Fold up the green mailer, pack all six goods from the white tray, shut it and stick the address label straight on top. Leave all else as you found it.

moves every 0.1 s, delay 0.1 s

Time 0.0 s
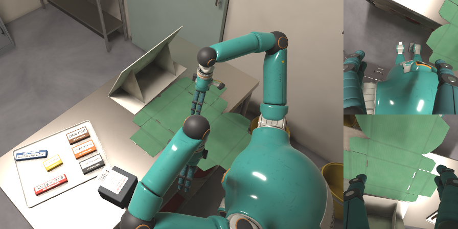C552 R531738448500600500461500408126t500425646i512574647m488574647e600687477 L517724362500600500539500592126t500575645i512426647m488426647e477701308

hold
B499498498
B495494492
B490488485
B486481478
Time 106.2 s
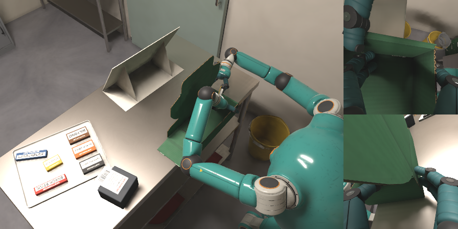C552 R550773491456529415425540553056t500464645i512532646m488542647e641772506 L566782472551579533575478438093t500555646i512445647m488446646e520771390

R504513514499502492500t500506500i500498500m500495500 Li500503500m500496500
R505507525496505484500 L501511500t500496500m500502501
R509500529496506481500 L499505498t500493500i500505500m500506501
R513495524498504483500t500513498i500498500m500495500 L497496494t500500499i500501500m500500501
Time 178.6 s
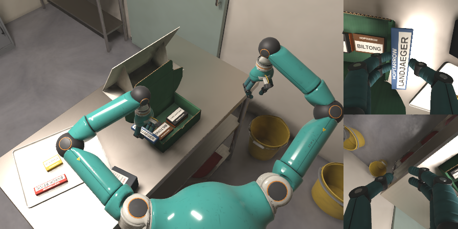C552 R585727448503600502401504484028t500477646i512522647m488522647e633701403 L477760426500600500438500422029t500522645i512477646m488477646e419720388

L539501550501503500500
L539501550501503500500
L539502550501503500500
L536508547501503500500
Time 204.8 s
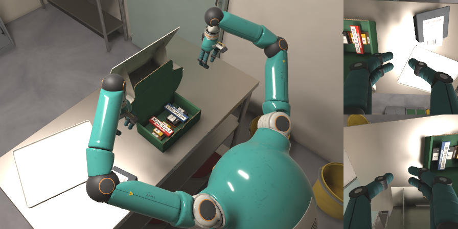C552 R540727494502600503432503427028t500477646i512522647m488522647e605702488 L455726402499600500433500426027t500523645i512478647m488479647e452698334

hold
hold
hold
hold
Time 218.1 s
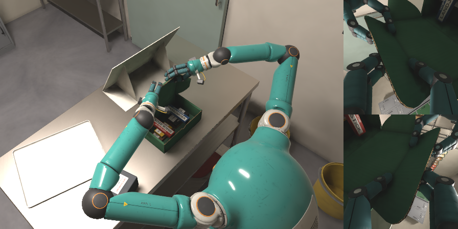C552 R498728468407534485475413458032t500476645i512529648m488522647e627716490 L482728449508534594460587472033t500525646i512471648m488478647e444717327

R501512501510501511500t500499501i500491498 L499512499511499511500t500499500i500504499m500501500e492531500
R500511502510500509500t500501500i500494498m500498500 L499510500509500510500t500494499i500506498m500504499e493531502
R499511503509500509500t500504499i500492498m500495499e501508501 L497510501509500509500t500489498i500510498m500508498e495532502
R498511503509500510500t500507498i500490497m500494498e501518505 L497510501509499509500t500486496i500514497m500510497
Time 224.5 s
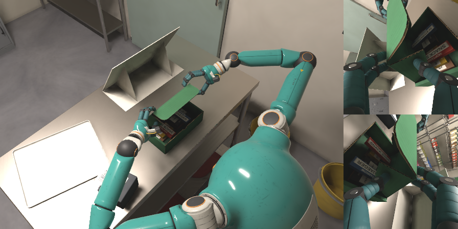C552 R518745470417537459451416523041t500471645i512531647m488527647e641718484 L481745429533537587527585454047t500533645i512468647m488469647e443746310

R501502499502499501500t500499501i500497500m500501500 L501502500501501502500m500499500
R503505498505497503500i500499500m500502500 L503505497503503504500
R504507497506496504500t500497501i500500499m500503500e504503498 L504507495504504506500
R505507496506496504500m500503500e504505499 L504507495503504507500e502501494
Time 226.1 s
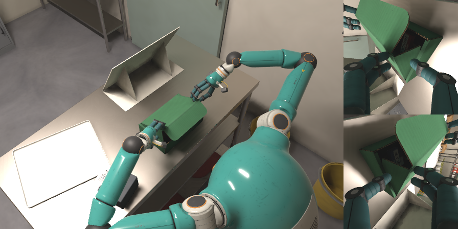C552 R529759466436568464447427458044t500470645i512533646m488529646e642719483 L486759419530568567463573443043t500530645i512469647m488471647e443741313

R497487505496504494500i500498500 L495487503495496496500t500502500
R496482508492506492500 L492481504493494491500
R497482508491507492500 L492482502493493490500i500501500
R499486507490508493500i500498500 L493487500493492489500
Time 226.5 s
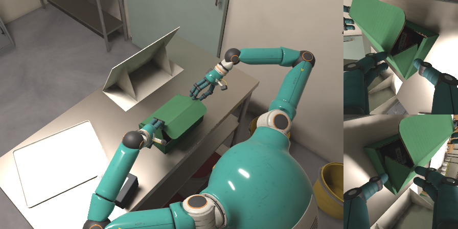C552 R529754469440572464438430464048t500467645i512533647m488532647e638717485 L484754419531572563470570435048t500533646i512467647m488468647e442739317

R502491506488510493500i500498500 L494491498494490487500
R503493506487510493500i500499500 L494493496494489486500
R504493507487510493500 L493493495494490487500
R504494507487511492500 L493493495494490487500
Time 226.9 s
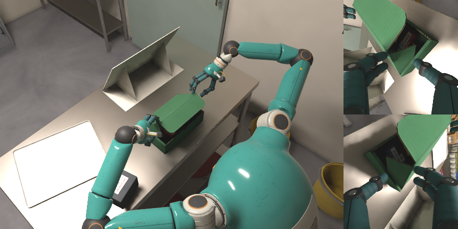C552 R530750471443571459427433486048t500467645i512532647m488532647e637716485 L481750418535571561494567426048t500533646i512468647m488468647e442737316

R505494507487511492500 L493494495494489486500
R504493507487510493500 L494494495493489486500e502493492
R504493507488510493500 L494493495494490487500
R505494507488511493500 L493493495494490487500
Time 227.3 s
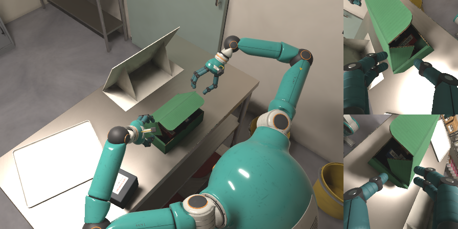C552 R532747474444569455419442511048t500467645i512532647m488532647e637716485 L478747416540570560519558421048t500533646i512468647m488468647e443735313

R505494506487511493500 L493494495494490486500
R504494507487510493500 L494494495494490487500
R504494507487510492500 L494494495494490487500
R505494507487510492500 L493494495494490487500
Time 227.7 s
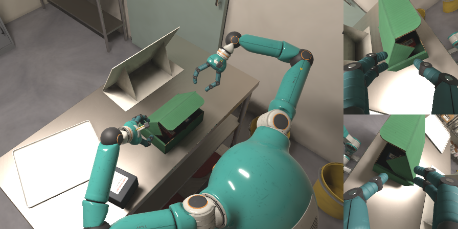C552 R534744477444566451417456534048t500467645i512532647m488532647e637716485 L476744414544567560541544421048t500533646i512468647m488468647e444734309

R504494506489509493500 L494494495494490488500
R503496503494506496500 L497496497496494493500
R501499501498502499500 L499499499
hold
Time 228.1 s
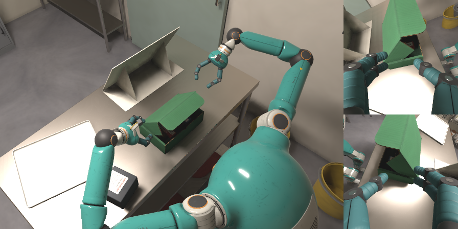C552 R535742479444565448419468548048t500467645i512532647m488532647e638717485 L474742412546565561556532423048t500533646i512468647m488468647e444733308

hold
R491502507500511494500 L508492502494500502500
R483504513499523487500 L515484504488499505500
R480504516498527485500 L518480506486498507500
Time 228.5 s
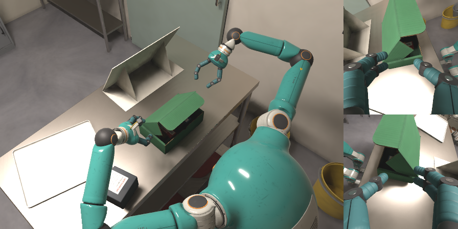C552 R532743481443568454423473557048t500467645i512532647m488532647e636716486 L476739412545569557555529422048t500533646i512468647m488468647e443730314

R479504516499527485500 L517481506486498508500
R479504515499527484500 L517481505486498508500
R479504514499528484500 L517481506485498507500
R479504511499528485500e470483504 L517484507485498507500
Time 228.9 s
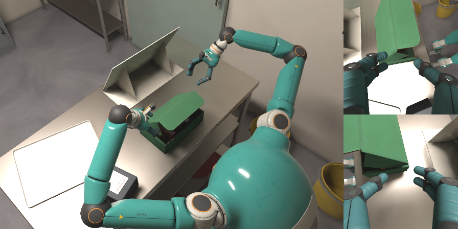C552 R524745488446581475448491585048t500467645i512532647m488532647e625711489 L483731414534584541555518418048t500533646i512468647m488468647e444720332

R477505508498528485500t500496500i500504500m500504500e466481502 L518486509486498508500t500503500i500497500m500497500
R473507503498528485500t500487500i500513500m500513500 L520489512490496509500
R468510497498527485500t500480500i500521500m500521500 L522493516493494511500
R463511487497527486500t500477500i500525500m500525500 L524497521496492512500
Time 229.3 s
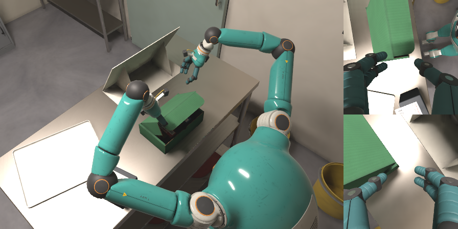C552 R513748492460591493485501599062t500460646i512539647m488539647e607703489 L491726418521594526557510419052t500535646i512466647m488466647e449709349

R460513479497528486500t500482500 L525501525499492513500
R458513474497529486500e433481483 L526504527500492514500e524477533
R458514473497528486500e432486477 L525505527501491514500
R458514472496528486500e431495473 L525506528501491514500
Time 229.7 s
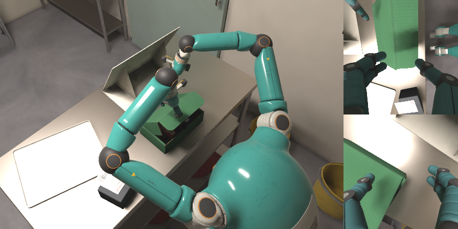C552 R496753483480598501528505596103t500439646i512560647m488560647e579696483 L501727429498597525564520426053t500536646i512465647m488465647e460700364

R461518473496527487500e434504471 L524507527500492513500
R470528476497521490500 L520508522500494511500
R483540480499514493500 L513511515501496508500
R496551484500507497500 L507513508501498504500
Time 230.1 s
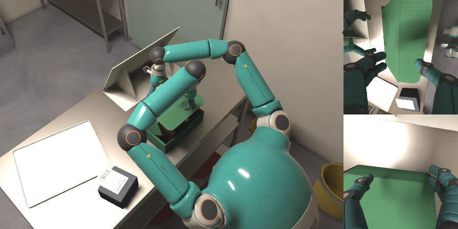C552 R482764472498600500560501580104t500439646i512560647m488560647e556700473 L509730440478595524567532433053t500536646i512465647m488465647e472695376

R505554489500502500500e497514507 L503513502
R506535494 L501508500
R503512498
hold
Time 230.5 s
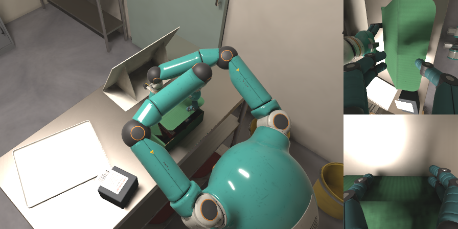C552 R483781468500600500563500578105t500438646i512560647m488560647e555704475 L511734441475594524567534434053t500536646i512465647m488465647e472696377

hold
R501500499 L500507500
R502500498 L501513499501500501500
R502500497 L501515499502500502500
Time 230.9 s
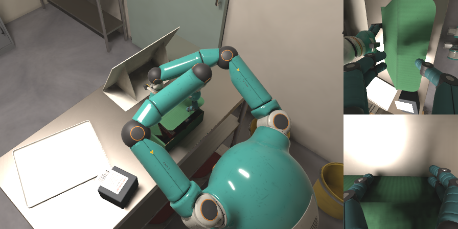C552 R483781467500600500563500578105t500439646i512560647m488560647e555704475 L511736441475594524567535434053t500536646i512465647m488465647e471697377

R503500497 L502515498502500502500
L503518497503500504500
L504521497505500505500
L503521497505500504500
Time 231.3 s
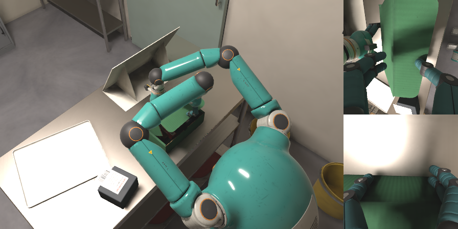C552 R484781467500600500563500578105t500439646i512560647m488561647e556704476 L511743440471591528565541436053t500536646i512465647m488465647e470699378

L502519498503500503500
L499517501502500502500
Rt500500499 L495516505e498504501
L491513508501500501500e497506501
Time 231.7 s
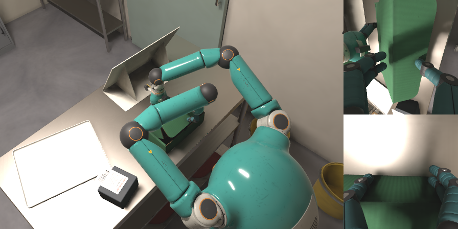C552 R484781467500600500563500578105t500439646i512560647m488561647e556704476 L512751440467589533563546438054t500536646i512465647m488465647e469702379

L490509510e497506501
L493506507
R500499499t500499500
hold
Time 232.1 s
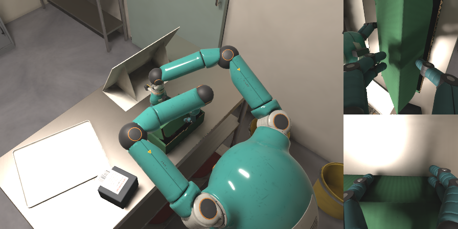C552 R484781467500600500563500578104t500439645i512560647m488561647e556704475 L509754443467588533563547438055t500537646i512465647m488465647e468703379

Lt500498499
L499501500t500499500i500503500m500503500
Rt500499500 L500505499t500495500
Rm500499500 L502509498t500494499i500504499m500504499
L503511497i500503499
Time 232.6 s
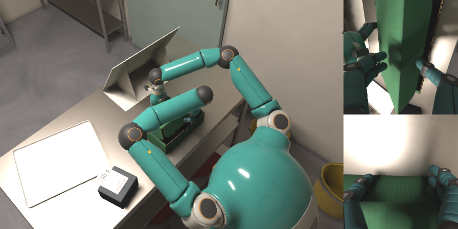C552 R484781467500600500563500578104t500439645i512560647m488561647e556704475 L509756442467588533563547438051t500536645i512467647m488467647e468704379

Rt500498500 L502512497
L502511498t500495500i500504500m500504500
L502510498i500503500
Rt500499500 L502509498m500503500
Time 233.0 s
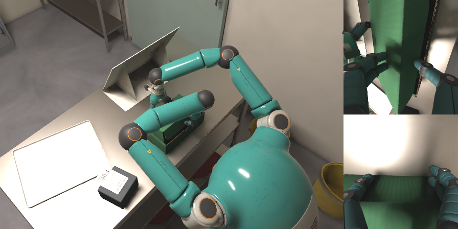C552 R484781467500600500563500578105t500438645i512560647m488560647e556704475 L510760441466588533563547438047t500534645i512470646m488469646e468706380

L502509498
L502508498
L502508498
Rt500500501 L501507498
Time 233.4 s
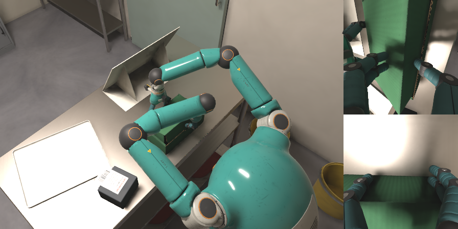C552 R484781467500600500563500578105t500438646i512560647m488560647e556704476 L511763440466588534563548438047t500534645i512470646m488469646e468707381

Rt500501500m500500499 L502506498
L504505496
L506505494
Rm500501500 L507505493499500499500i500504500m500505500
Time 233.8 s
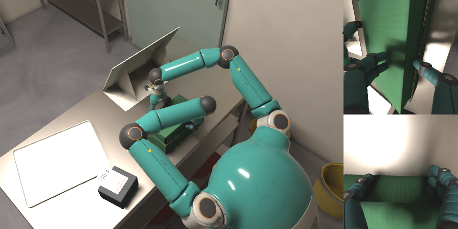C552 R484781466500600500563500578104t500439646i512560647m488560646e556704475 L512765439466588534563548439045t500531645i512469646m488468646e468708382

L507504493t500497500i500505500
L506504494i500505500m500506500
Rm500500501 L504505496t500502501i500501500m500501500
L502504498
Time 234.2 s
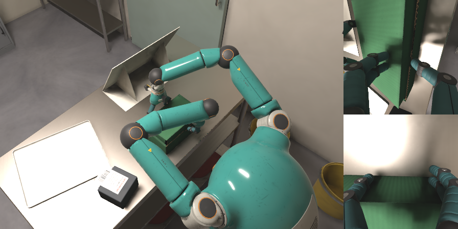C552 R484781466500600500563500578105t500439646i512560647m488561646e556703475 L515766436466588533563547438039t500528645i512471647m488471647e469708383

hold
hold
L501502499
L501504498m500502500
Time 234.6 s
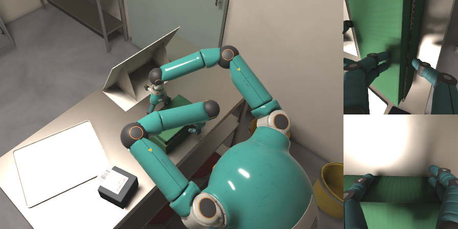C552 R484781467500600500563500578105t500439646i512560647m488561647e556703475 L515767436466588533563547438044t500530646i512469647m488469647e469708383

L501504499
Lm500503500
Li500502500
hold
Lm500504500
L501503499i500503500
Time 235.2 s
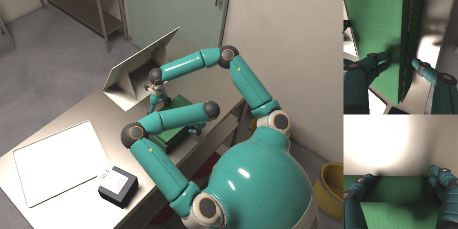C552 R484781467500600500563500578105t500439646i512560647m488561647e556703475 L516768436466588533563547438044t500530646i512470647m488469647e469709383

L501505499m500504499
L501506499m500504499
L501506499m500504499
L501506499
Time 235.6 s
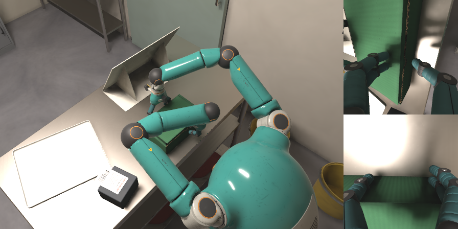C552 R484781467500600500563500578105t500439646i512560647m488561647e556703475 L516770435466588533563547438042t500530646i512471647m488471647e469710384

L501507500
L501507500
L501506499i500501499
L501506499
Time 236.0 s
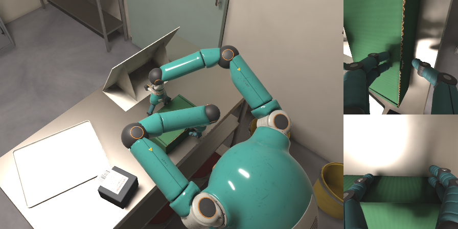C552 R484781467500600500563500578105t500439646i512560647m488561647e556703475 L516773435467588533563547438042t500530646i512471647m488471646e469711385

L500506499
L500506500
hold
Li500502500
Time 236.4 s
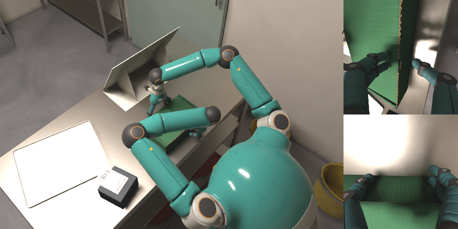C552 R484781466500600500563500578105t500439646i512560647m488561647e556703475 L517773435466588534563548439044t500530646i512470646m488469646e469712385

Lm500505500
R499499501 L499504500i500503500
R496482504 L499496500
R492460508t500502500i500498500m500498500 L499486500t500497500
R493447510t500505500i500495500m500496500 L498477500t500495500i500505500m500505500
R498447511m500496500e503484491 L496475498t500498500i500501500m500500501
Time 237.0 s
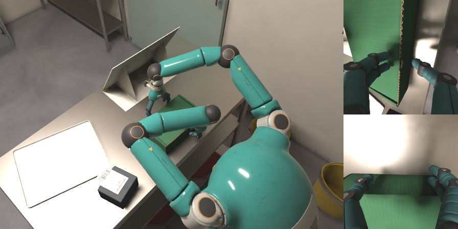C552 R482770469499600500563500578103t500440646i512559647m488560647e556700474 L516769435466588533563547438039t500529646i512472646m488473646e469709383

R513456513495502505500i500495500m500496500e525484506 L483474490503508500500t500496499i500503500m500503500
R532468514489505511500t500502500i500495500m500495500e553488525 L467472482508518500500t500498500i500501500m500501500
R545476515486506513500i500495500 L457473477510523500500t500496499i500502500m500503499
R550479514485506514500t500502500i500495500m500495500 L454474475510524500500t500500501m500501500e457510411
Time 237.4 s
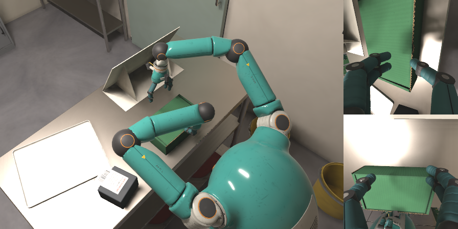C552 R490753474489599490566515574093t500444646i512553647m488555647e576695481 L507758430474585545552552432033t500525645i512475646m488475646e455708362

R551481513485506514500t500503500i500495500m500495500 L453476474509524500500t500497500i500502500m500503500
R552481513485506514500t500504500i500495500m500495500e575522519 L453477475510523501500t500501500i500501500m500500501
R551482514486505513500t500504500i500495500m500495500 L453480475510522501500t500501500
R548483514487505512500t500504500i500495500m500495500 L454484476509522501500m500499500
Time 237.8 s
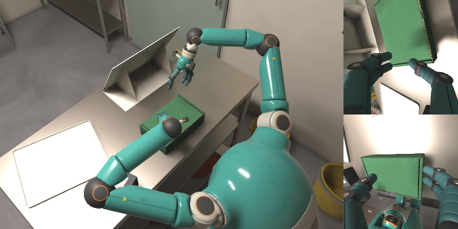C552 R512744479466590471565544562084t500447646i512548647m488549647e609703489 L488748419493578563527562426030t500524645i512476646m488477647e445716321

R535488510490504509500t500503500i500495500m500495500 L453490477508521501500
R516495504t500504500i500495500m500495500 L453497477508520501500
Rt500504500i500495500m500495500 L452503478508518501500e518509455
Rt500504500i500495500m500495500 L451507478507518501500e514508468
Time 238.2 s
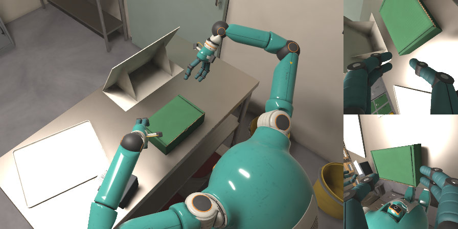C552 R524739482456582464562557553075t500451645i512542647m488544647e621708489 L469744409514569571505571430032t500525645i512476646m488476647e453721294

R499500501t500504500i500495500m500495500 L452510477507519501500e509507481
R500500501499500500500t500504500i500495500m500495500 L453511477507519501500e503509491
Rt500505500i500495500m500495500 L452513477507519501500
Rt500505500i500495500m500495500 L452513477507520500500
